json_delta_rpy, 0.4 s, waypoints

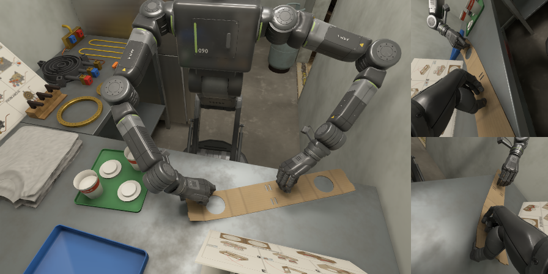R 498 2 11, 0 -1 -100, -34 94 -1, 30, tips 16 16 107, 16 77 107, 6 43 74, -10 40 66, -22 39 59. L 409 313 19, 35 5 -93, -33 94 -8, 15, tips 15 -32 124, 21 -62 125, 4 -62 125, -12 -63 122, -28 -65 109. Base. Camera 851 85 763, -64 -10 -76, -15 99 0

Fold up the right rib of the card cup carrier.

{"right": {"position": {"x": -3.7, "y": 10.0, "z": 1.3}, "rotation": {"roll": -18.8, "pitch": -6.5, "yaw": 1.3}, "grip": 0.30, "thumb": {"thumb_x": -0.4, "thumb_y": 0.7, "thumb_z": -0.6}, "index": {"index_x": -0.5, "index_y": 1.2, "index_z": 0.9}, "middle": {"middle_x": 0.2, "middle_y": -0.1, "middle_z": 0.3}, "ring": {"ring_x": 0.2, "ring_y": 0.0, "ring_z": -0.3}, "little": {"little_x": 0.4, "little_y": 0.0, "little_z": 0.8}}, "left": {"position": {"x": -1.1, "y": -2.5, "z": -4.6}, "rotation": {"roll": -0.5, "pitch": 0.2, "yaw": -0.1}, "grip": 0.00, "thumb": {"thumb_x": 5.1, "thumb_y": -4.9, "thumb_z": -1.0}, "index": {"index_x": 0.2, "index_y": -0.1, "index_z": 0.4}, "middle": {"middle_x": 0.0, "middle_y": -0.2, "middle_z": 0.1}, "ring": {"ring_x": 0.0, "ring_y": 0.1, "ring_z": 0.0}}, "base": {"forward": -0.1, "left": 0.0, "turn_left": 0.0}}
